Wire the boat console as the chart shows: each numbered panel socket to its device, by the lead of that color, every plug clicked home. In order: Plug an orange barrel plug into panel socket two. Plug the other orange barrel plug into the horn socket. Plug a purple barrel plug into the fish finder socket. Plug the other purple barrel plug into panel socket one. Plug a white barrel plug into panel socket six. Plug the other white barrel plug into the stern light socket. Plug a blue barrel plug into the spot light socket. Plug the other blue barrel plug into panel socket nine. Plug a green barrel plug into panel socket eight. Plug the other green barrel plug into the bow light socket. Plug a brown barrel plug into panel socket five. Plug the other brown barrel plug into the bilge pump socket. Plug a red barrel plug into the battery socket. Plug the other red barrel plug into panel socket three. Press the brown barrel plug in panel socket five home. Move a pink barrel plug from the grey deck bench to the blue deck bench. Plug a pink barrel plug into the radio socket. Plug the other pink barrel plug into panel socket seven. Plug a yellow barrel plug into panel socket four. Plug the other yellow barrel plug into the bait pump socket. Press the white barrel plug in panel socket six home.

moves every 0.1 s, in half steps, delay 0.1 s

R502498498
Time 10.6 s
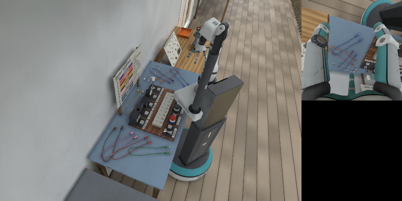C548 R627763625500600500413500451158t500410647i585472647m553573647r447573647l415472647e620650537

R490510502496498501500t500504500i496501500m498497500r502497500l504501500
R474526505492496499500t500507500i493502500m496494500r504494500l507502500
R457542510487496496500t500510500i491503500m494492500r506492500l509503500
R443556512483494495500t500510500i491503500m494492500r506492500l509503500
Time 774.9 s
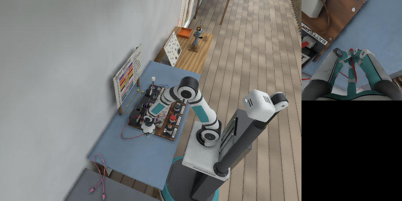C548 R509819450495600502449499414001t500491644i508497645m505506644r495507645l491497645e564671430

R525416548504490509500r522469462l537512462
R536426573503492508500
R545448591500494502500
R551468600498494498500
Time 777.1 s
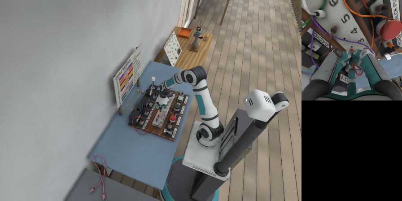C548 R538819510495599489463488408001t500491644i508497645m505506644r496507645l491497645e576679462

R500498498
hold
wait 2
R502496498
hold
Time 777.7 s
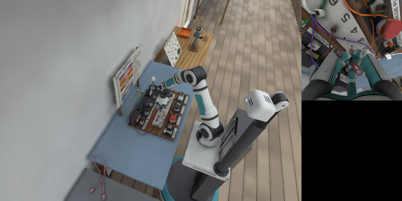C548 R537819510495599489463488408001t500491644i508497645m505506644r496507645l491497645e576679462

hold
hold
R504504497
R504512497
R504514497
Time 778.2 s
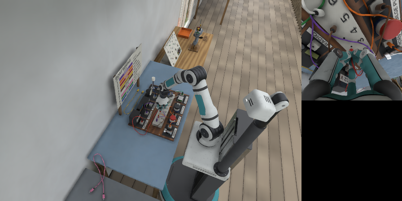C548 R537820509495599489463488408001t500491644i508497645m505506644r496507645l491497645e576679462

R502512498
R501510496
R499508496
R499508496
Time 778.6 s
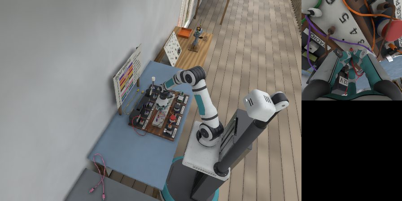C548 R537822509495599489463488408001t500491644i508497645m505506644r496507645l491497645e575680463

R500508498
R502506498
R502506498
R499506496
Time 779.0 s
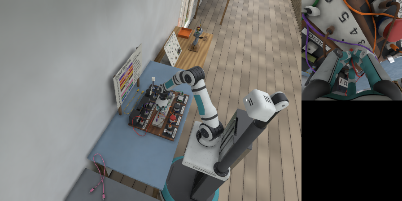C548 R537824509495599489463488408001t500491644i508497645m505506644r496507645l491497645e574681464

R499508494
R499512494
R499518496
R501518496
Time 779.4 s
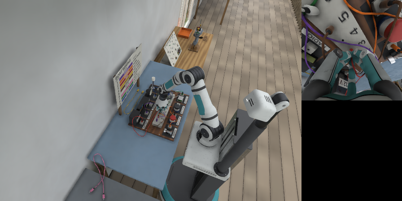C548 R537825508495599489463488408000t500491644i508497645m505506644r496507644l491497645e574681464

R502520498
hold
hold
R502504498
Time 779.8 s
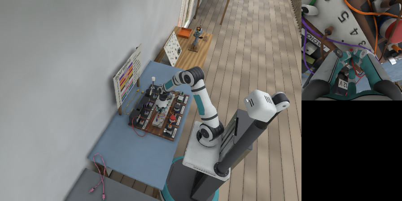C548 R537826508495599489463488408001t500492644i508497645m505506644r496507645l491497645e573682465

R501496496
R501494496
R502494498
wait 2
R502500498
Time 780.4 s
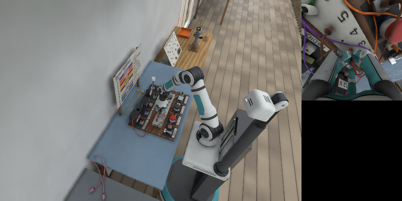C548 R537826508495599489463488408000t500492644i508497645m505506644r496507644l491497645e574682464

R502506500r522469463l537512463
Rt500518486i473510475m483478476r516477475l528509475
R502502498t500501497i493503493m496495494r504494493l507502493
R502500498t500489502i510497501m506509501r493509501l491497501
